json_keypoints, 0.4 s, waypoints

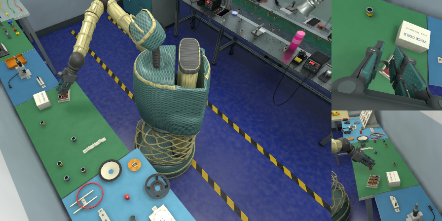R 658 49 919, 54 43 -72, 63 -78 0, 22. Camera -46 938 1987, 3 -58 -81, -100 -5 1
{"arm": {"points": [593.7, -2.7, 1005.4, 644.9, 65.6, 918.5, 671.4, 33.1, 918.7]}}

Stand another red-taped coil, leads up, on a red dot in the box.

{"arm": {"points": [613.2, -19.7, 991.1, 668.4, 44.6, 904.0, 691.4, 13.9, 904.4]}}
